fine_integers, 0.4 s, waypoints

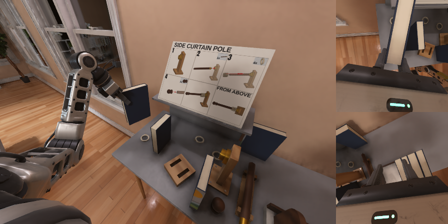R 343 -398 1105, 47 -17 -87, -34 -94 0, 54. L 465 409 1073, 43 -22 -88, -45 -89 0, 30. Base. Head 24 37. Camera 119 36 1360, 73 33 -60, 41 -91 0
34333,-39800,110483,29079,-5061,7789,5383,46463,40931,107295,28511,-6799,7337,2985,0,0,0,4262,6482

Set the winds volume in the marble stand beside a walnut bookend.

34291,-39839,110461,29081,-5067,7792,5383,45013,35404,113992,26409,-10909,7024,1970,-9,-1,-1,4255,6482
